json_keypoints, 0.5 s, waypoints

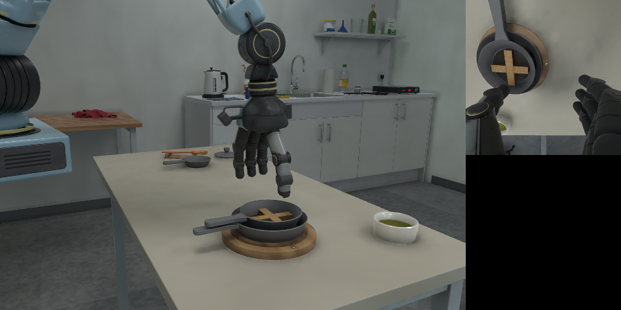R 519 -345 104, 6 -2 -100, 25 97 -1, 131, tips 0 -79 177, 30 75 178, 0 75 179, -30 76 179. Camera -24 -959 336, 58 78 -22, 81 -59 1
{"arm": {"points": [511.8, -342.3, 223.9, 500.5, -417.9, 104.6, 538.2, -272.0, 103.8], "thumb": [0.0, -78.9, 176.6], "index": [30.3, 75.3, 178.4], "middle": [0.0, 75.2, 178.6], "ring": [-30.3, 75.7, 178.6]}}

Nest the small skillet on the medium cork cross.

{"arm": {"points": [545.7, -217.3, 220.1, 534.3, -289.7, 100.4, 569.7, -148.8, 100.0], "thumb": [0.0, -76.7, 175.7], "index": [30.3, 70.7, 177.8], "middle": [0.0, 70.4, 178.0], "ring": [-30.3, 70.4, 177.9]}}
